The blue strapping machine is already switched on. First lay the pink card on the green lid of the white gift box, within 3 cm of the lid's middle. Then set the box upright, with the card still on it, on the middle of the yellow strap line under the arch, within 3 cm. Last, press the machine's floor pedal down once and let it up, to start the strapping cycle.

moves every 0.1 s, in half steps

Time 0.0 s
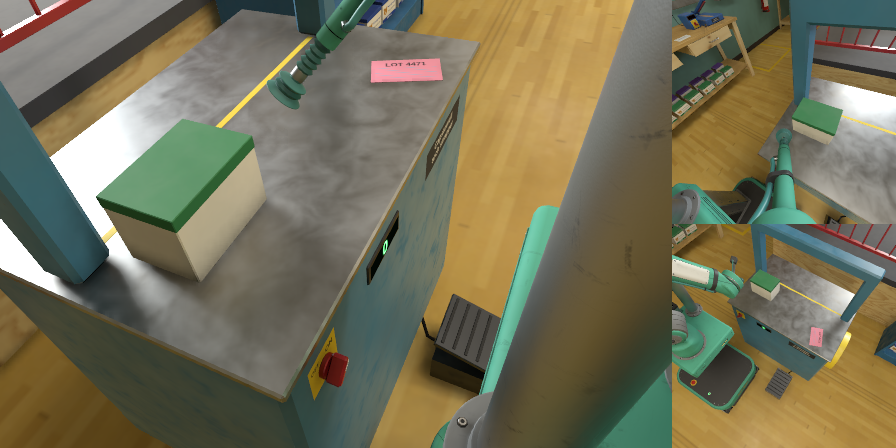C546 R484554343431571487480499598040e576444284

R502498500
R505502509502500498500
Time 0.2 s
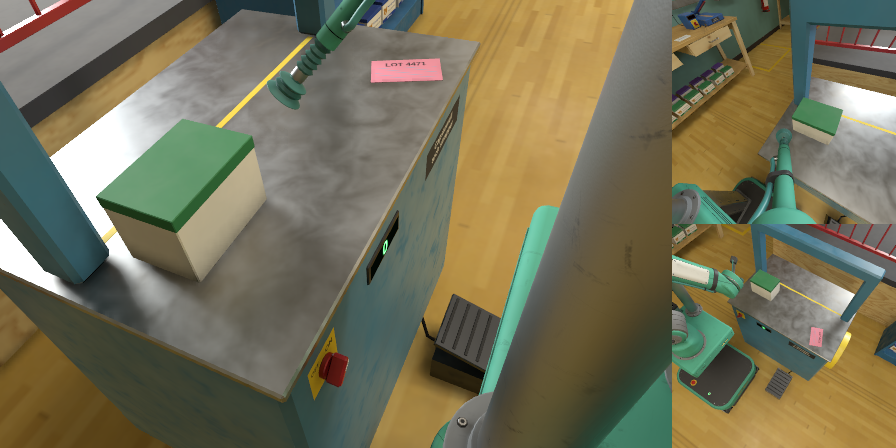C546 R485554343431571487480498598040e576444284

R509510523503502495500
R516520544505502491500
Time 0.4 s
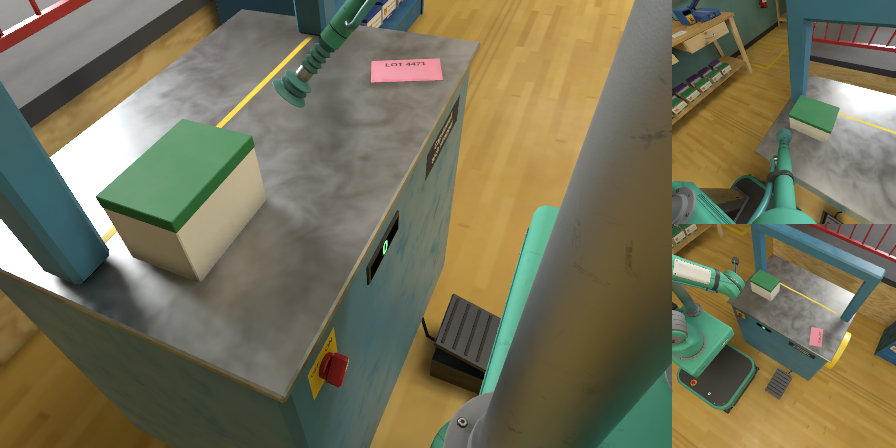C546 R486555346432573489481497598040e575444285

R523530565506502487500
R530540583510504484500
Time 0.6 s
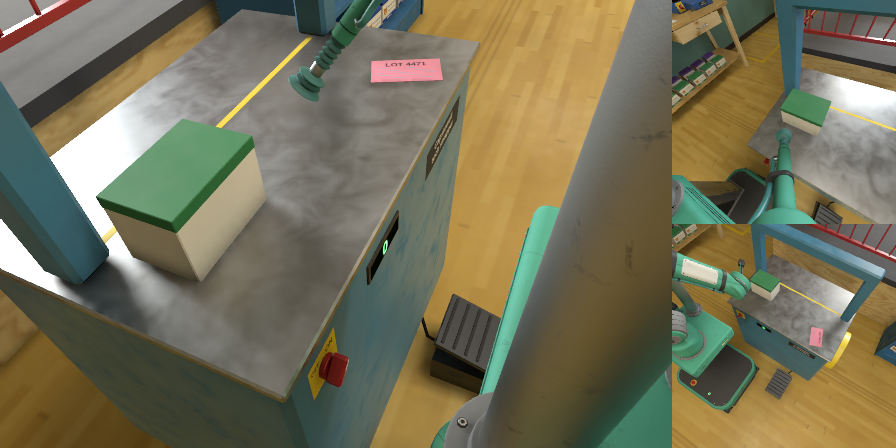C546 R488559354436576491481496598040e572443290

R533544590512506482500
R533544592512506482500
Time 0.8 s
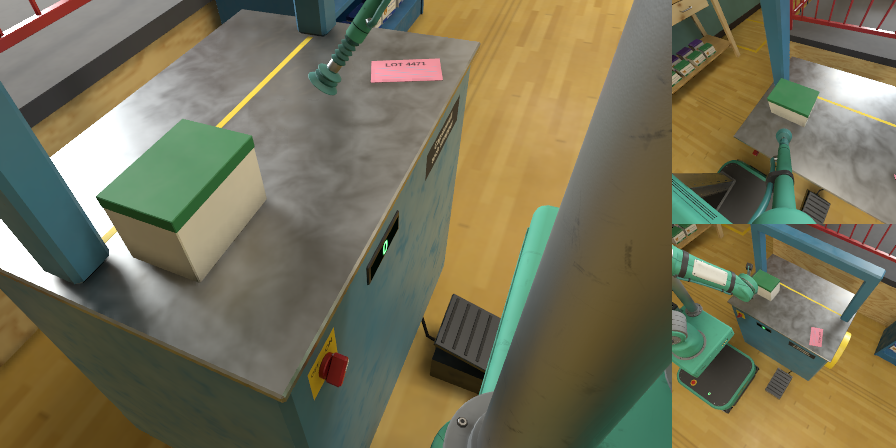C546 R492564364441581495483493598040e569444297

R533544594511506480500
R535544594513506480500
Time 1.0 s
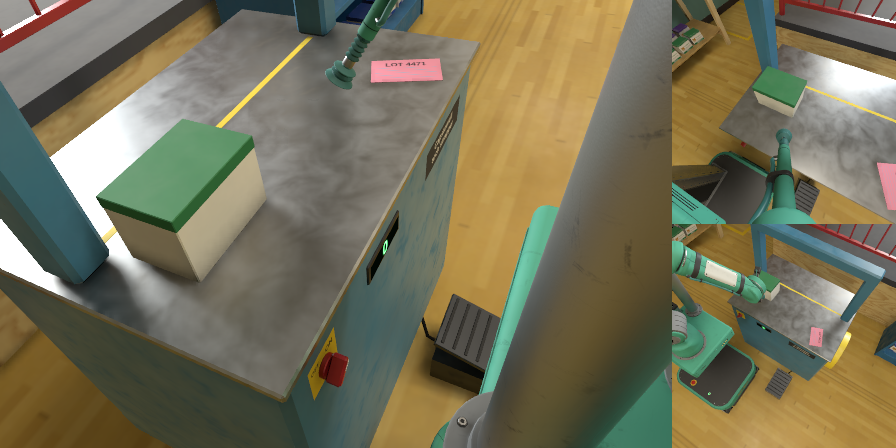C546 R495569375447585499484491598040e566445304

R535544592514506482500
R535544592514506482500
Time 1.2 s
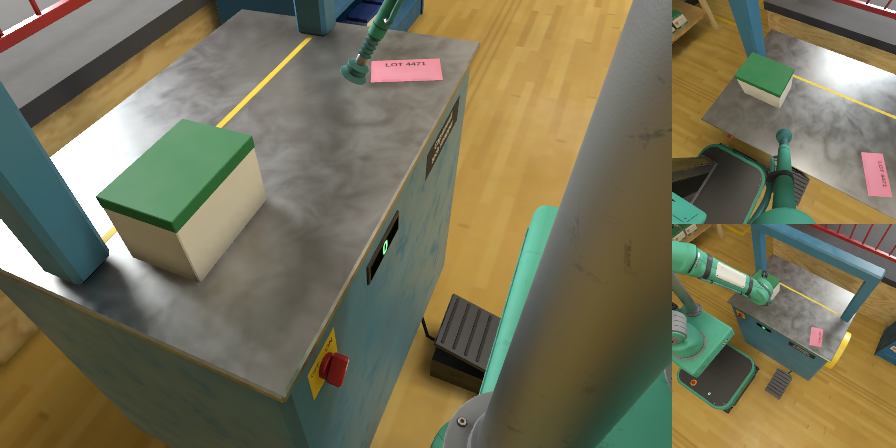C546 R499575385453588504485487598040e564446311

R533544594513506480500
R533544594513506480500
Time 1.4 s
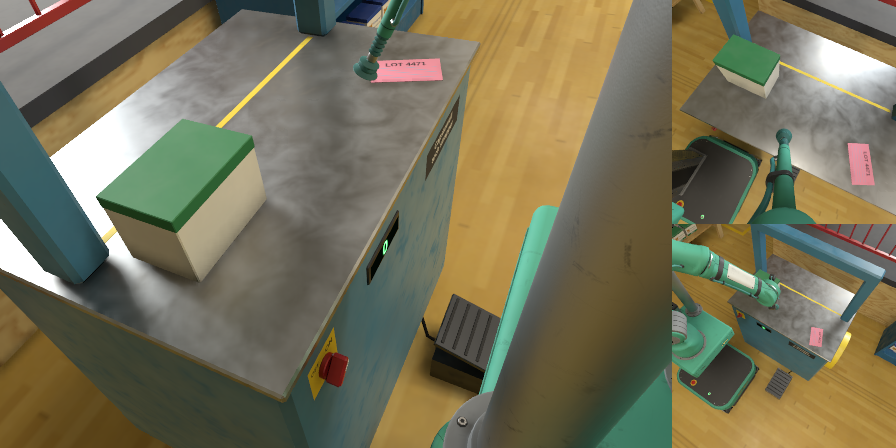C546 R503580396460591508485485598040e561448318

R533544592513506480500
R535542592514506482500
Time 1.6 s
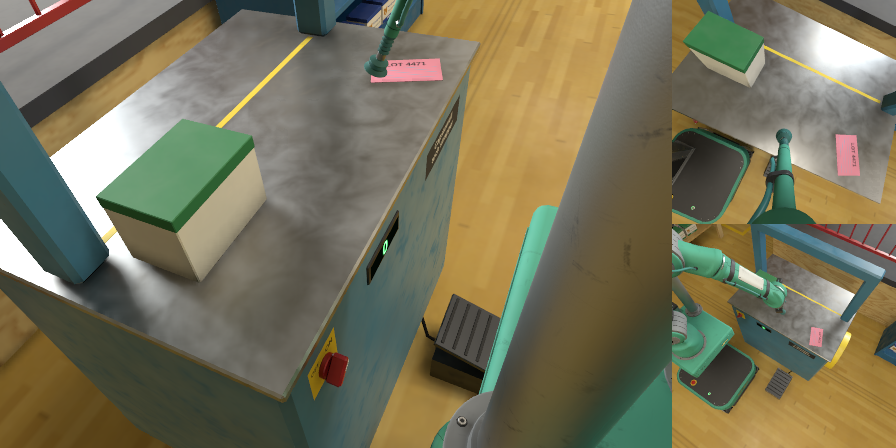C546 R506585406466593513486482597040e559451325

R533542594514506482500
R533544592515504480500
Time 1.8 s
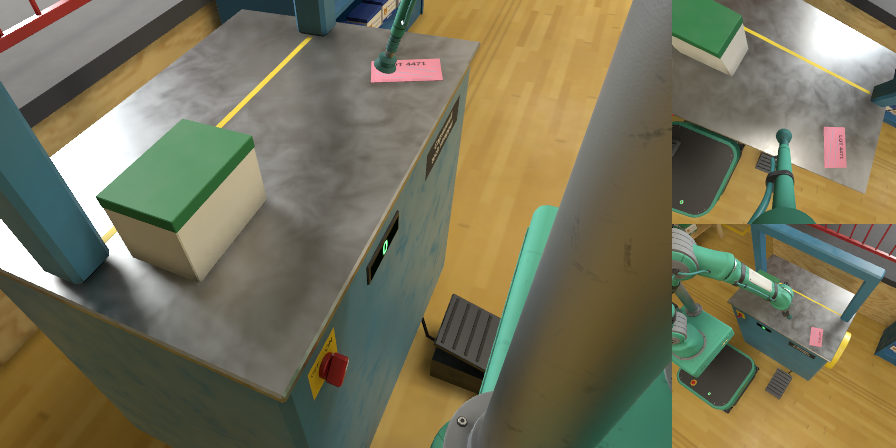C546 R510590417473595517486478597040e557454332

R533544592515504480500
R533542592514506482500
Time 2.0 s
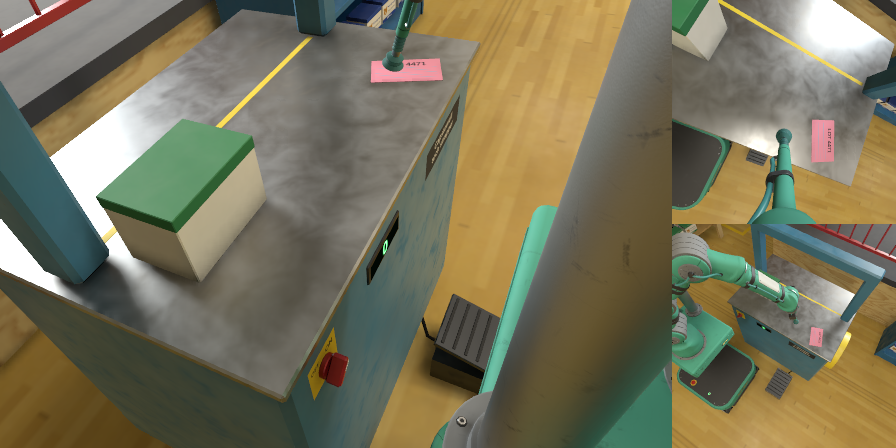C546 R513595427480596522486475596040e554458339

R535542592514506482500
R532540588514506482500
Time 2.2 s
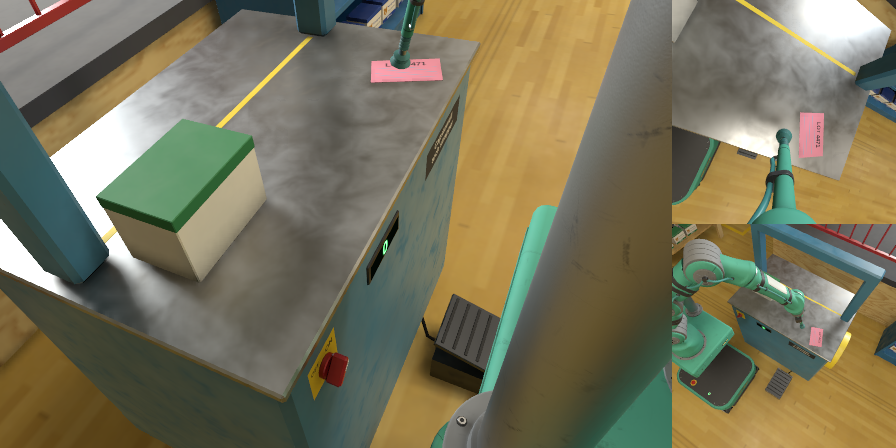C546 R517600437487596526486472595040e552463346

R530538583514504482500
R525530567512504486500
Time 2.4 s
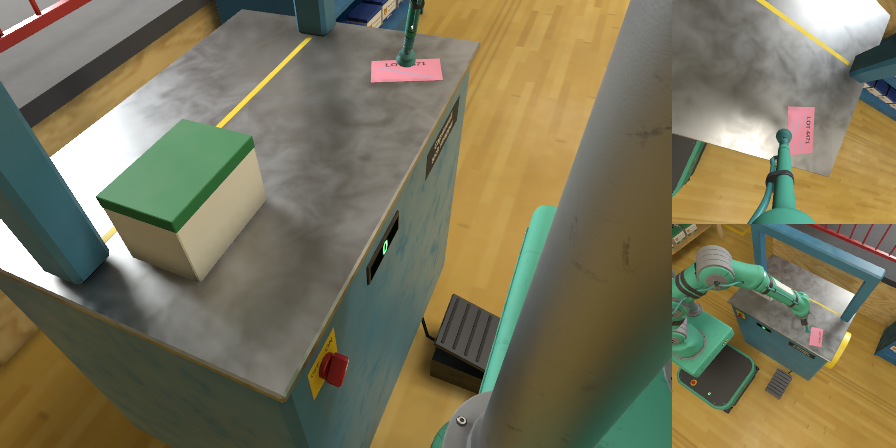C546 R520604446493595530485469594040e550468352

R518520546509504491500
R511510525505502493500
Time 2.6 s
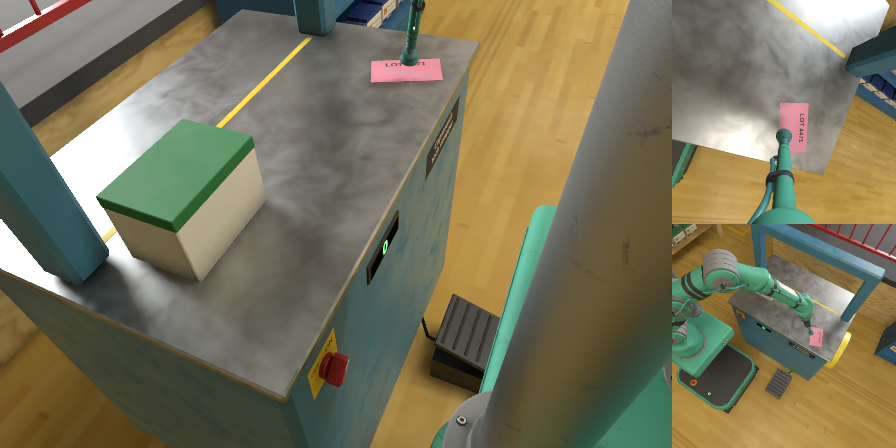C546 R521606451496595532485468594040e549472356

hold
R502498500
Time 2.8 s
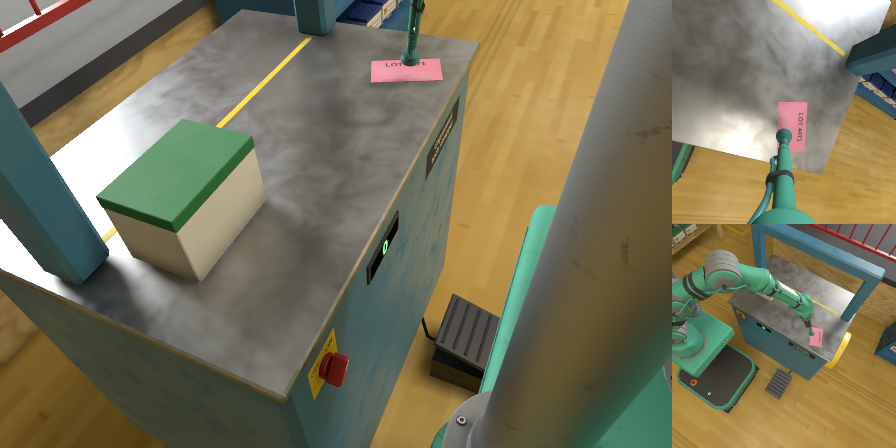C546 R522607451497595532485468593040e549473356

hold
hold
hold
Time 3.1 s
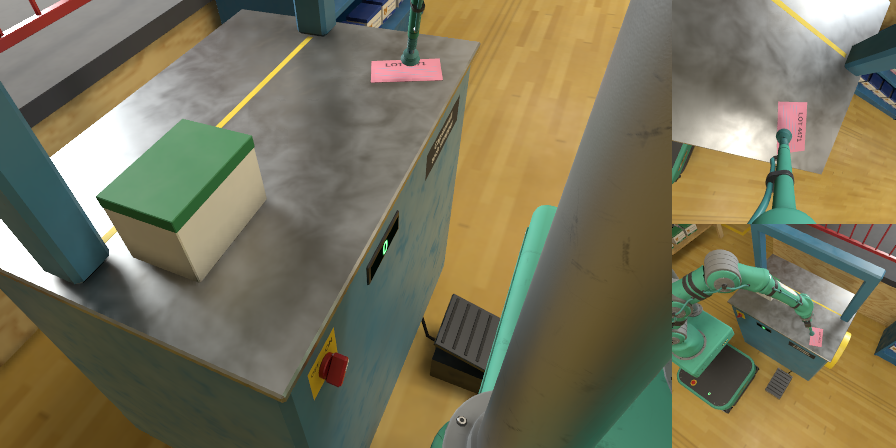C546 R522607451497594533485467593040e549473356

hold
R502494498
hold
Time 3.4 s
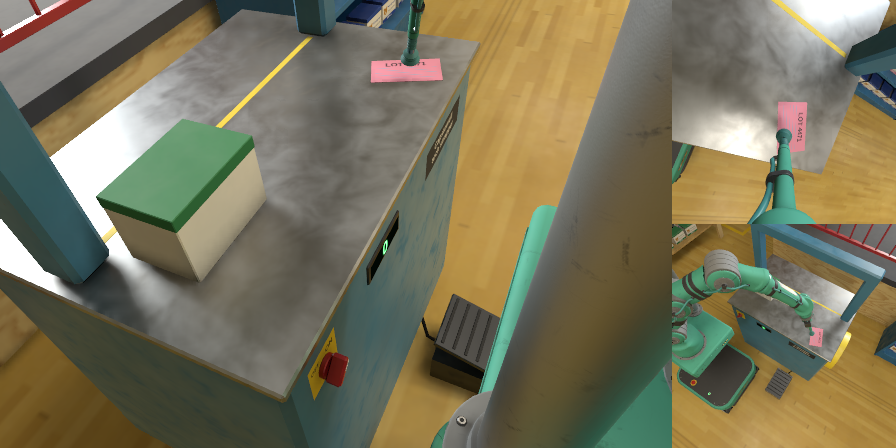C546 R522607451497594533485467593040e549473356

R502496498
hold
hold
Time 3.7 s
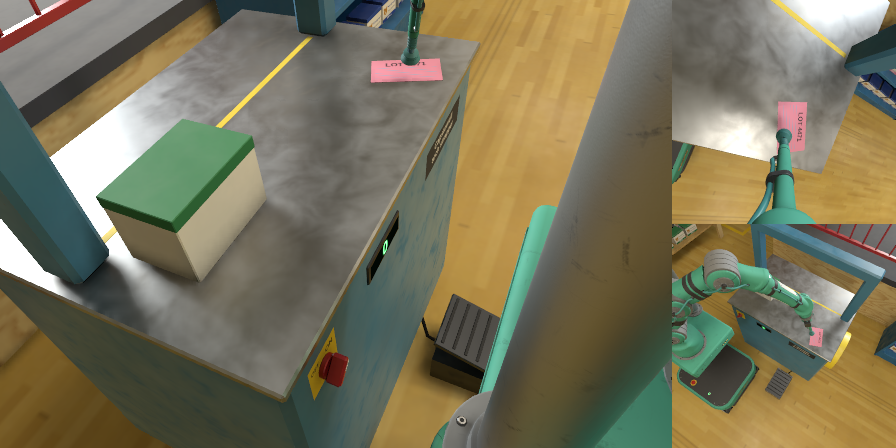C546 R522606451497594533485467593040e549472356

R501508504500500500460
R501520510
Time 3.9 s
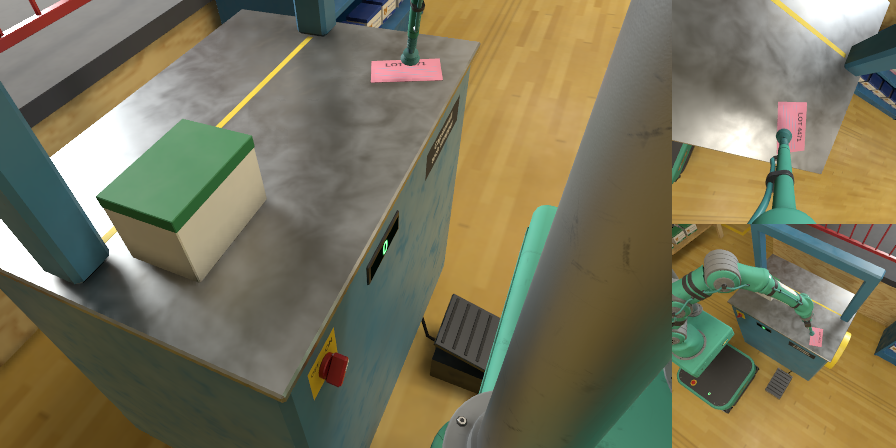C546 R521607451497594533485467593040e548473357

R500530516
R500534518
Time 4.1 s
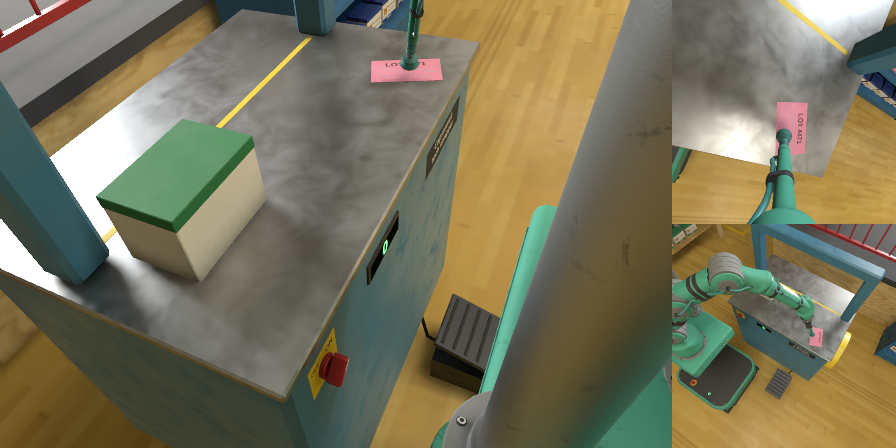C546 R521611453498595532485468593000e548476359

R500532518
R500528516
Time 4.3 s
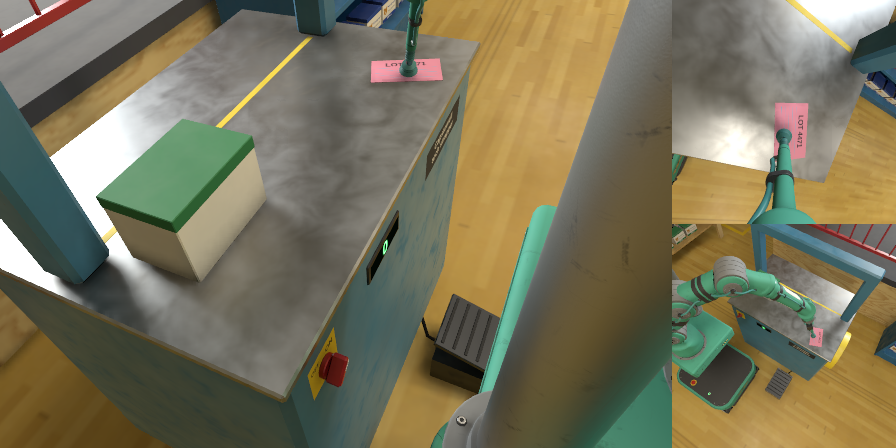C546 R521615455498595532485468594000e547479362

R500522514
R501520510
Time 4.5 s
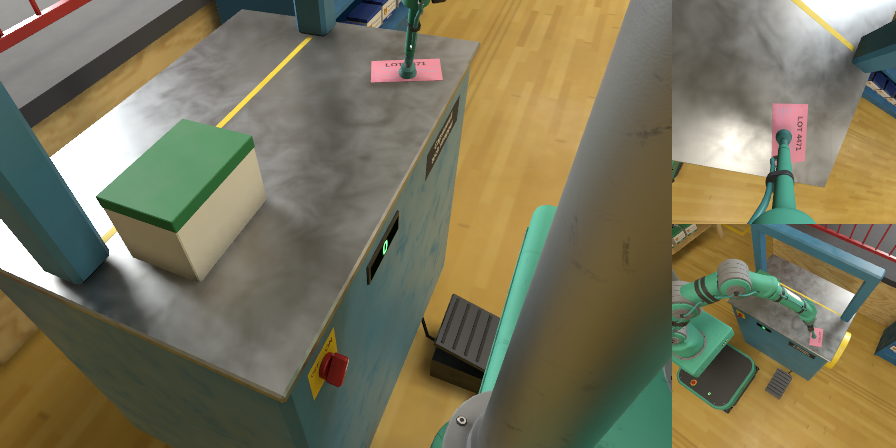C546 R521618457498595532485468593000e547482364

R501512506
hold
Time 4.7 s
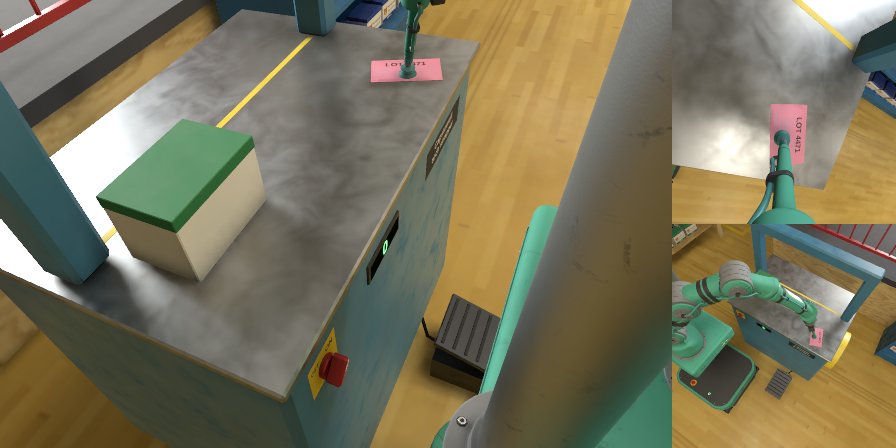C546 R521618458497595532485468593000e547483364

hold
R501490494
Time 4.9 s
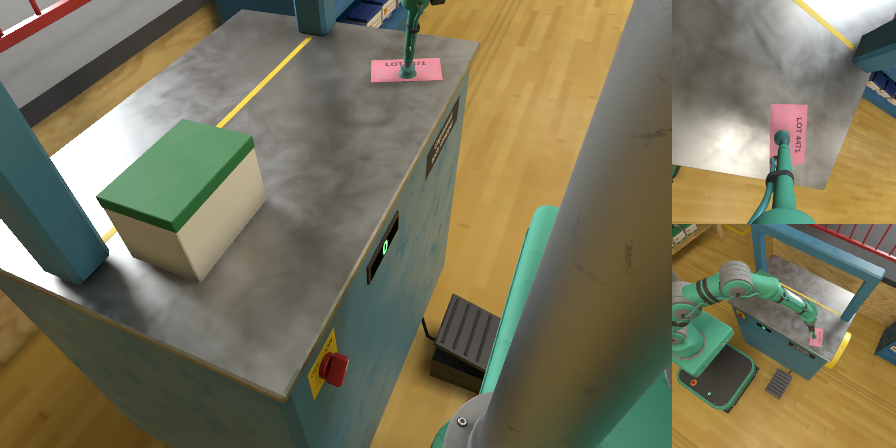C546 R521618458497595532485468593000e547483365

R500474484502498500500
R485456468502490500500
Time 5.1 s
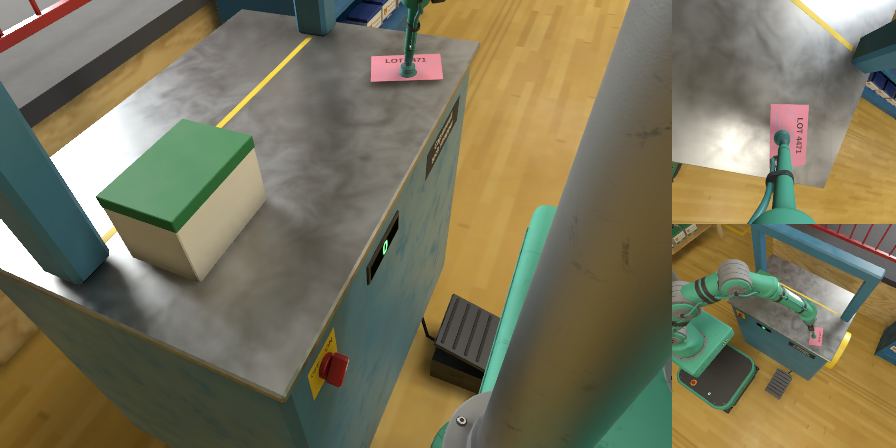C546 R521616457497594533484467593000e547481363

R469446452500484500500
R453446440500476500500
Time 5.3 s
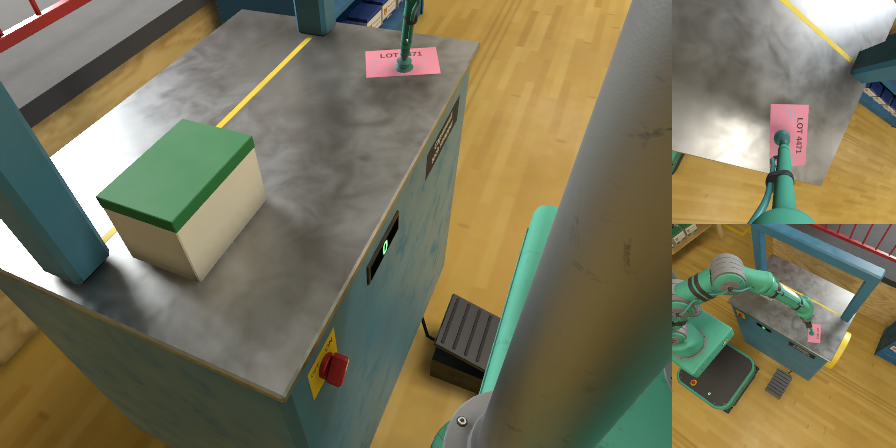C546 R518611452495594533479467592000e547475358

R442450431500470498500
R438452430498468498500
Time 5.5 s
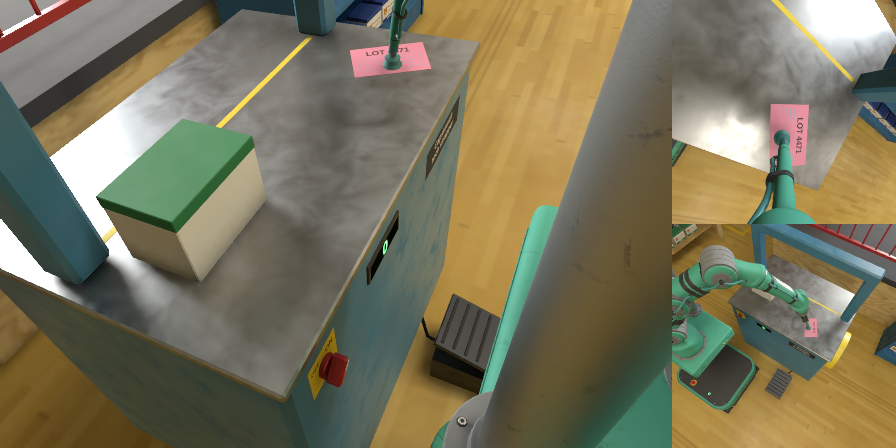C546 R511605444492594533468466589000e546470352

R438452430498468500500
R438454430498468500500
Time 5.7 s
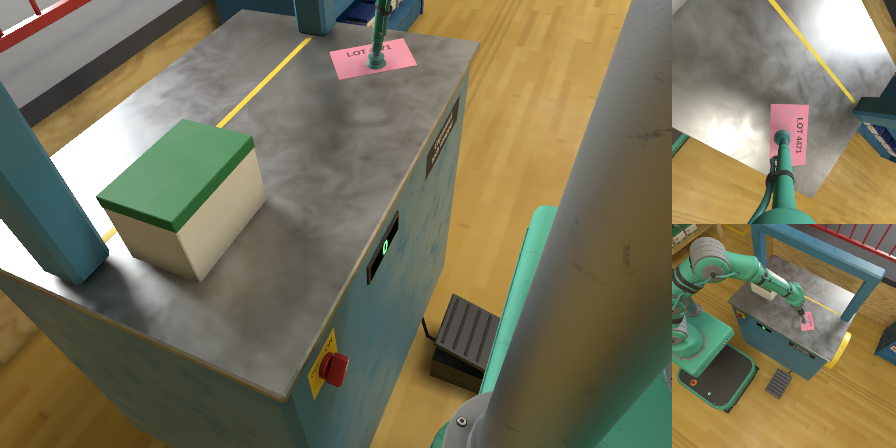C546 R504600436489594532458467584000e545466346

R438454428498468500500
R438454430498468500500
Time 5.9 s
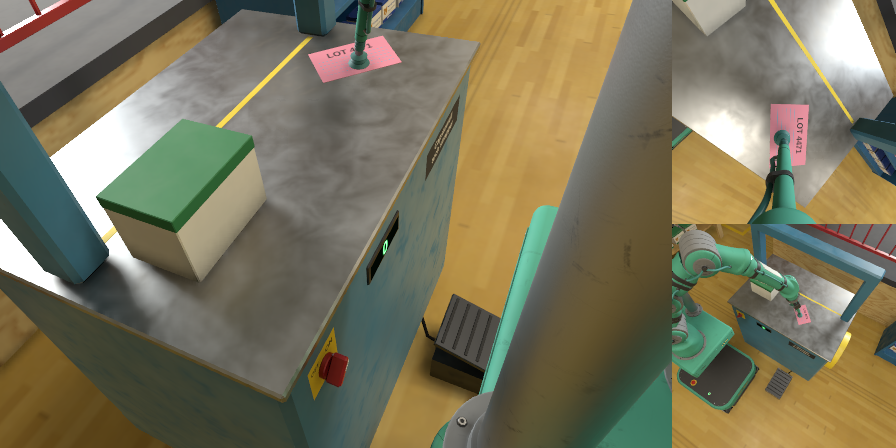C546 R497595428486594530447467578000e544462340

R440454430500468500500
R440454430500468498500
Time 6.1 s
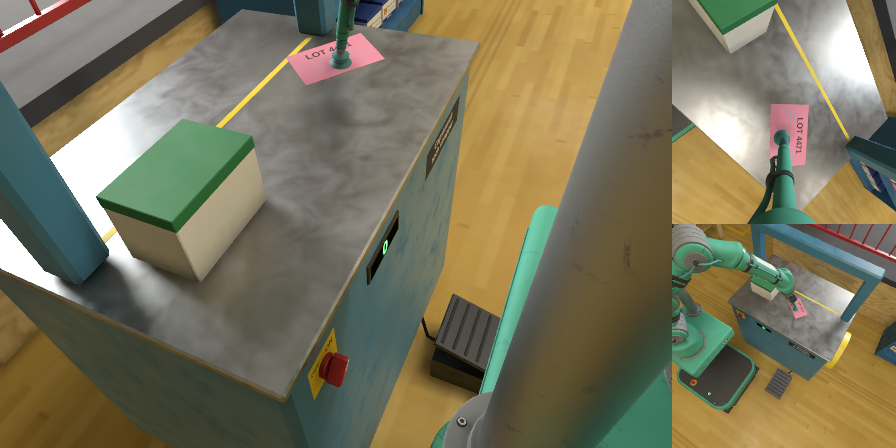C546 R490590421482594529438467571000e544458335

R438456428498468498500
R435464426498470500500
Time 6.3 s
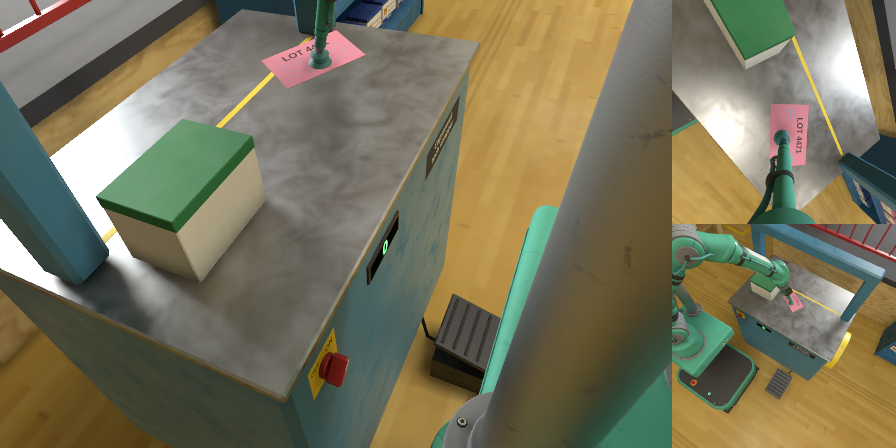C546 R483586413480594526430468563000e544456330

R435470424498472500500
R435476424498472500500
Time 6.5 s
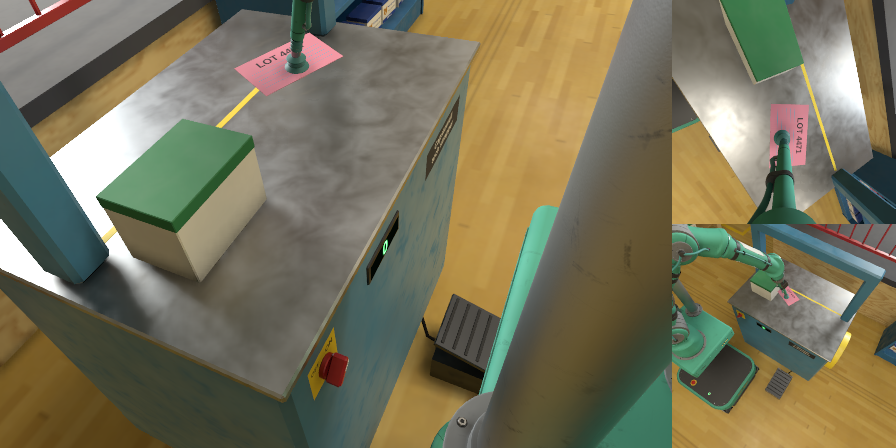C546 R476582404478594524423468555000e543454325

R435480424498472500500
R435486422500474500500
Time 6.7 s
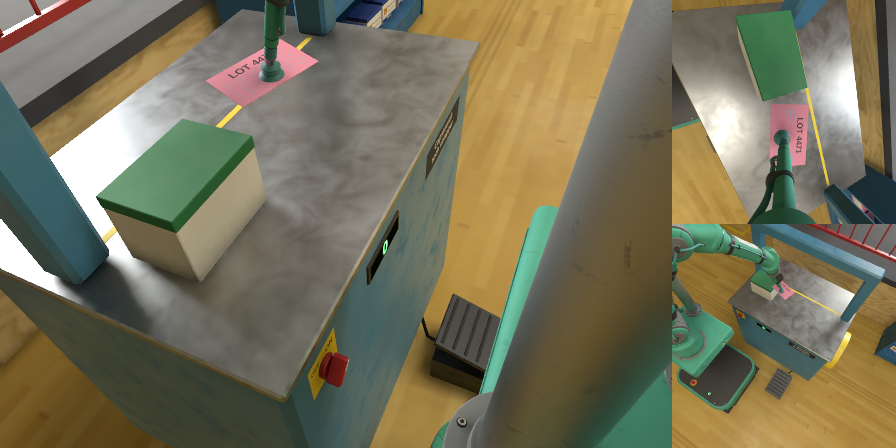C546 R469580396476595521417469547000e542453322

R434492420500476500500
R434498420498478500500
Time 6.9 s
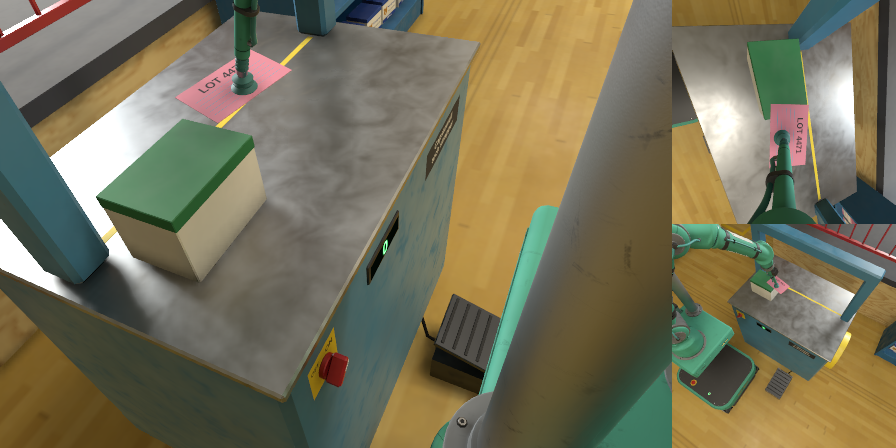C546 R461580387475595520413469539000e540453319

R435502422498480500500
R438502428498480502500
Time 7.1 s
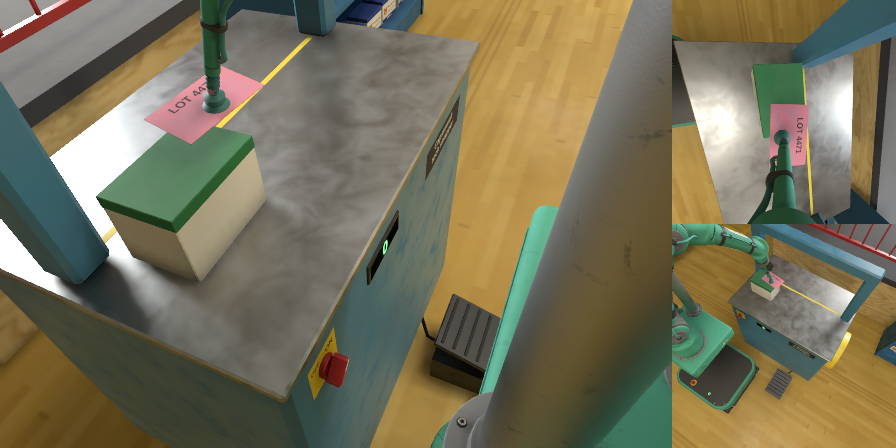C546 R454580378474595517410470532000e537453317

R445500435498482502500
R459498449498486502500
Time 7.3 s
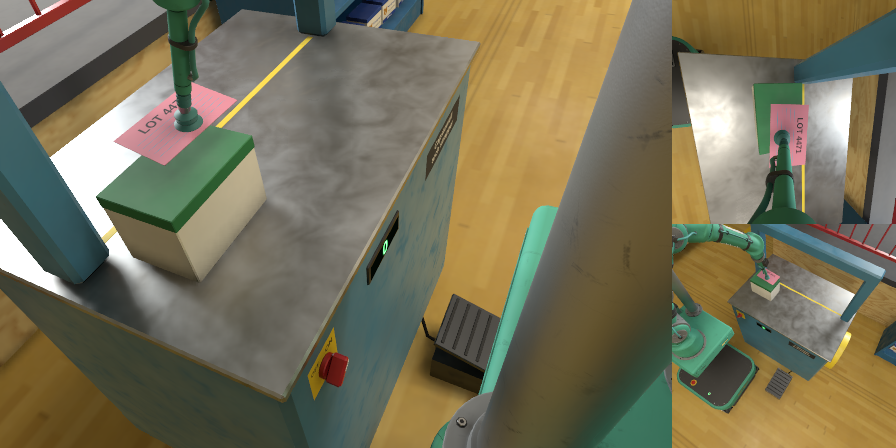C546 R448580371473595515408469526000e535453315

R473498465500490502500
R490498483
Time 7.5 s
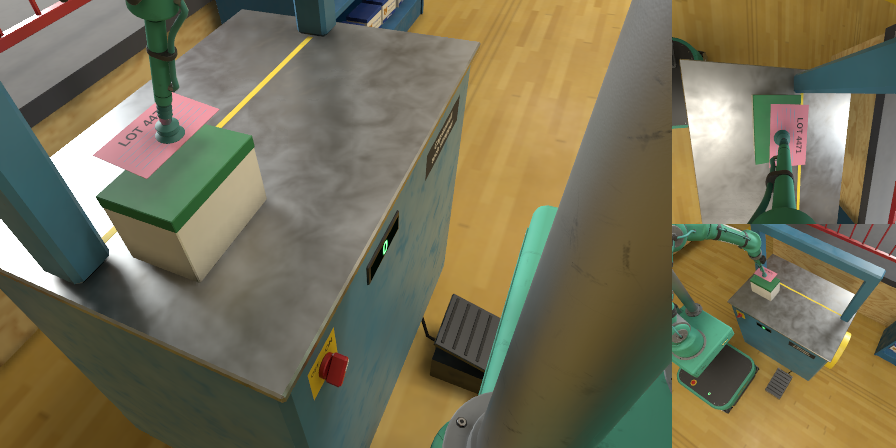C546 R444580367472595514408469523000e534454314

hold
R502498502
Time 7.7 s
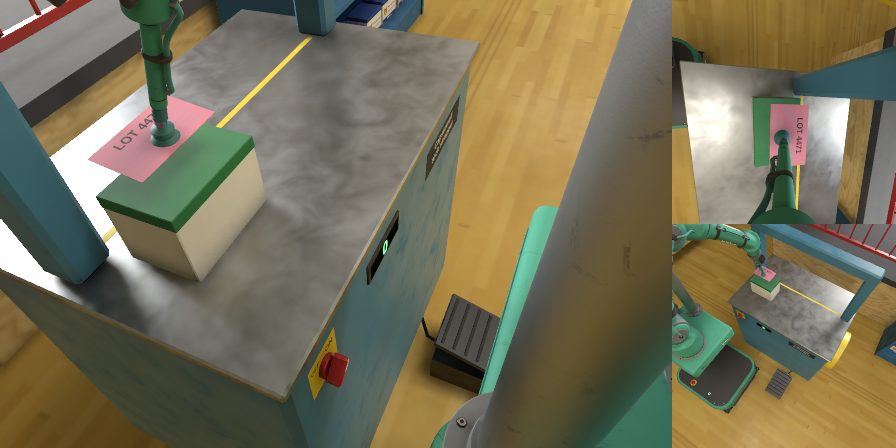C546 R444580366472595514408469522000e534454314

hold
hold
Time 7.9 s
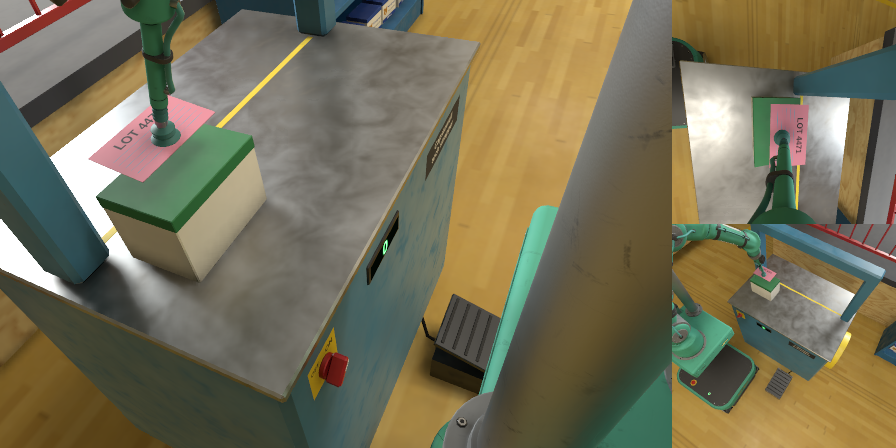C546 R444580366471595514408469522000e534454314

hold
R502498502
hold
R502498502
hold
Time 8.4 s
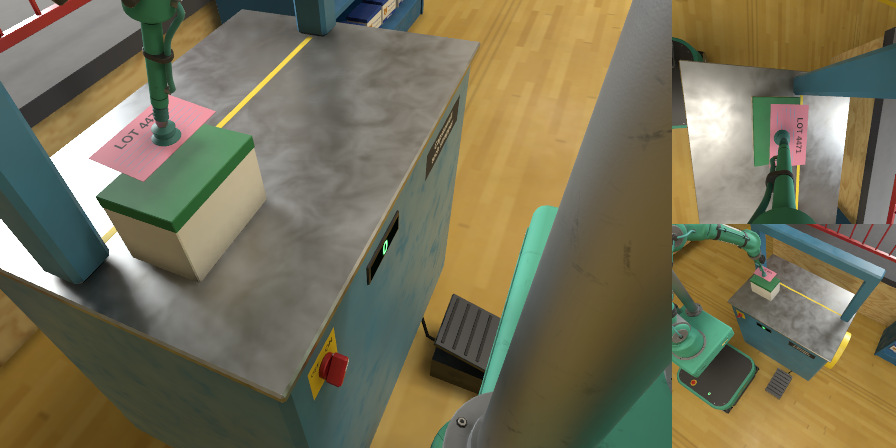C546 R444580367472595514408469522000e534454314

hold
hold
R501512504
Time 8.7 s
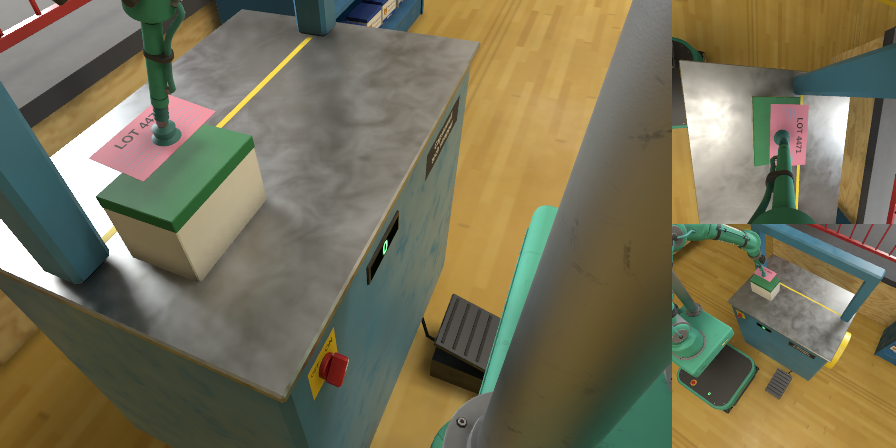C546 R444581367471595514408469522000e534454314

R499524508
R495532509
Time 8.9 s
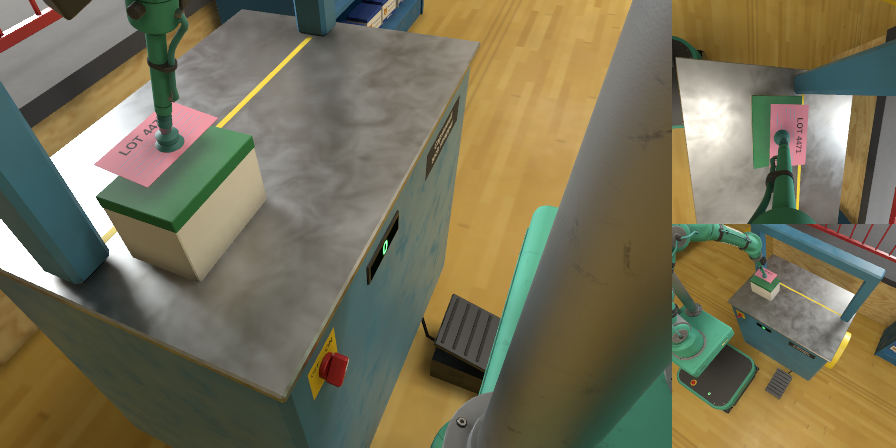C546 R444584368472595514407469522000e532455315

R495532509
R495530507
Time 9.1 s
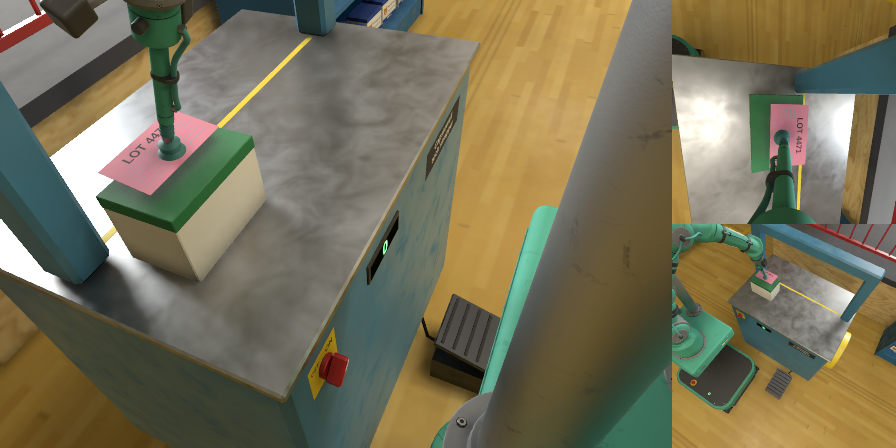C546 R443588369472595514407469522000e530457317

R496524503
R498512500
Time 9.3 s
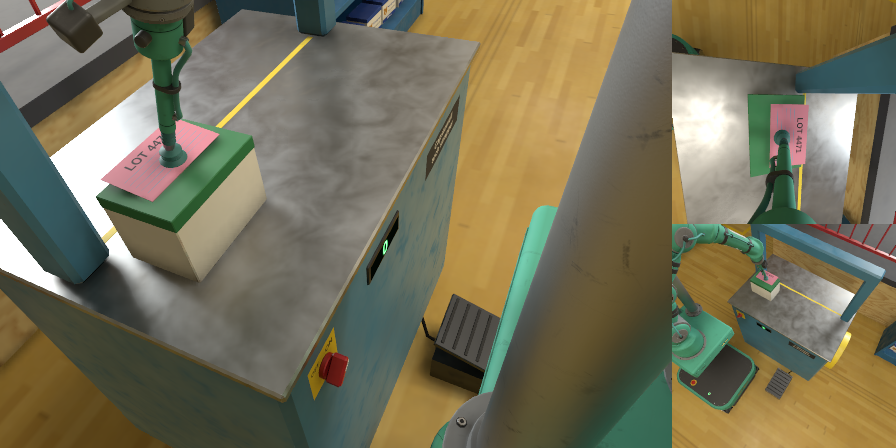C546 R442590369472595514408469522000e528458318

R502504500500500500530
hold
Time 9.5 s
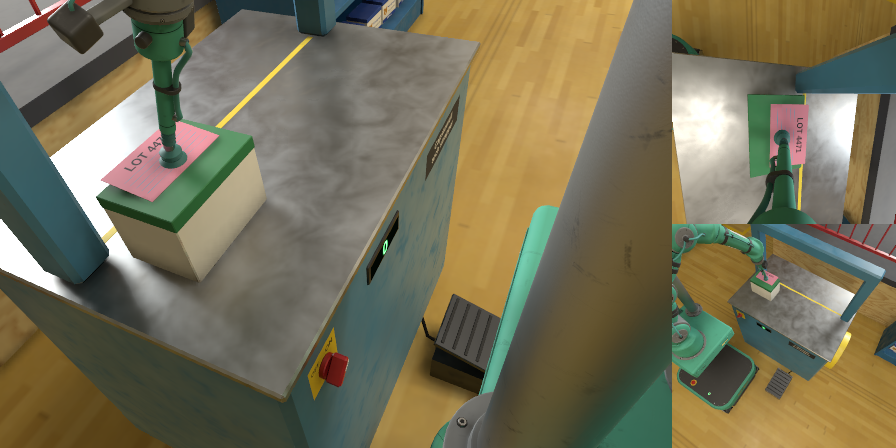C546 R442590369472595514408469522000e528458318

R502500500
hold
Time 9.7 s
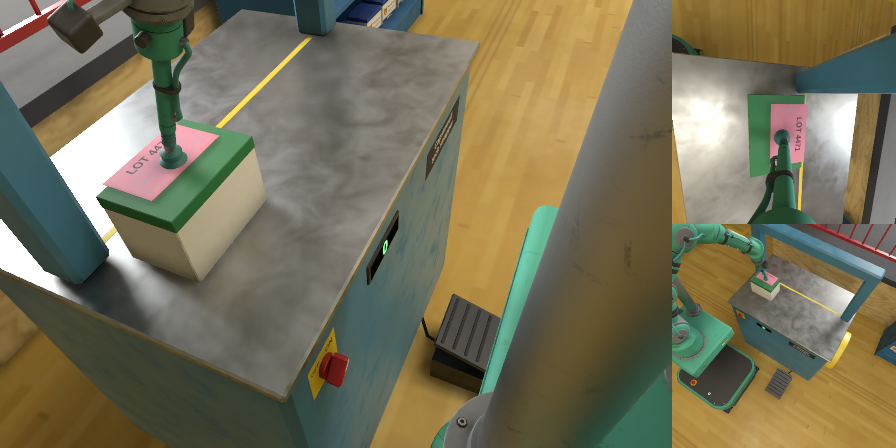C546 R442590369472595514407469522040e528458318

hold
hold
hold
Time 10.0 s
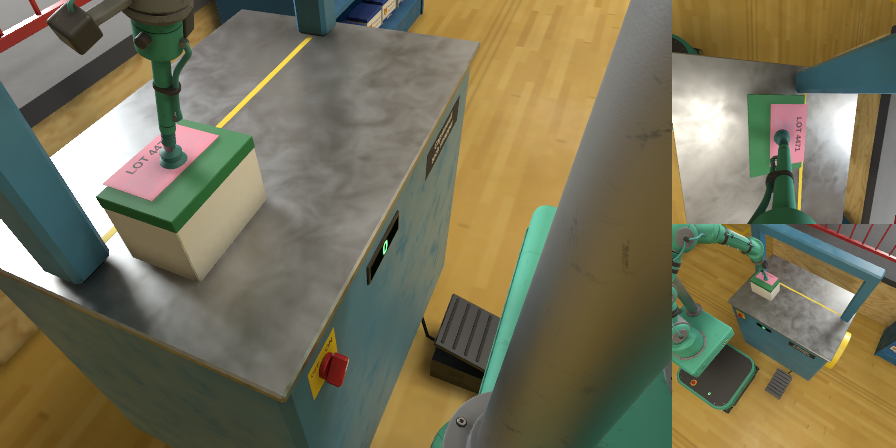C546 R442590369472595514407469522040e528458318

hold
R506490497
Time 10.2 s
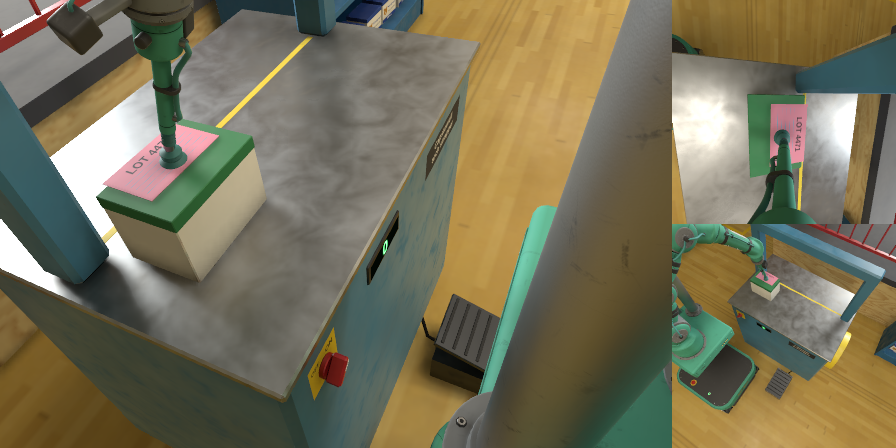C546 R442590369472595514407469522040e528458318

R511478494
R524470487502500500500
